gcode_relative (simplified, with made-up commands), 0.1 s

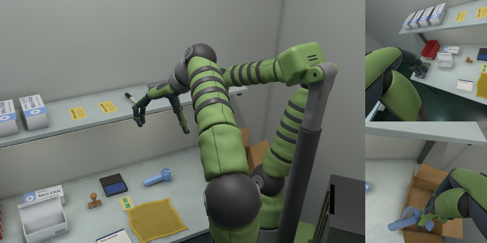R 327 -488 434, 0 25 -97, 8 -97 -25, 0, tips 16 34 146, 15 49 145, 6 35 70. L 360 -12 708, 0 0 -100, -100 0 0, 118, tips 15 27 141, 23 -110 144, 6 -110 144. Camera 14 813 1283, 28 -80 -53, -94 -34 1

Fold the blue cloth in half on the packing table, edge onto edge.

T1 G91 G1 X-17.0 Y-16.2 Z-0.2 A0.6 B0.4 C2.4 S0.0
